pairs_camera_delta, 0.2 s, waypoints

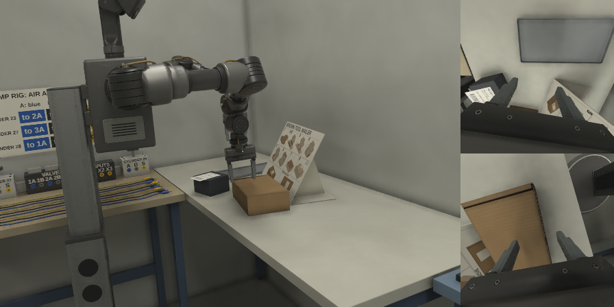R 49 92 1575, 12 97 22, -97 16 -18, 76. L 31 -77 1981, 8 99 14, 97 -11 19, 76. Base. Camera 540, -7 -98 -21

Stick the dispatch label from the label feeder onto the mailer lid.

R: position x=+0 y=+0 z=+0 rotation rx=+0.0 ry=+0.1 rz=-0.1 | L: position x=-1 y=-1 z=+0 | base forward=+0 left=+0 turn_left=+0.0
